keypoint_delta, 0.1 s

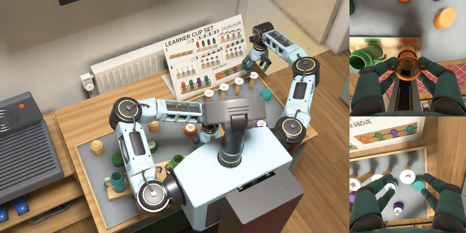R 338 1251 1182, 0 100 0, 95 0 30, 59, tips 18 -37 131, 19 38 131, -19 37 131, -19 -37 131. L 99 1249 762, 0 100 0, 96 0 29, 40, tips 19 28 130, 19 -28 130, -19 -29 131, -19 29 131. Base. Camera 1403, -2 81 59, 100 3 0

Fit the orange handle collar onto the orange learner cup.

R500502500504499501496499499t500500500m500500500r500500500 L499512500486501495514501504t500490498i501516496m501518495r501482495 B500500500
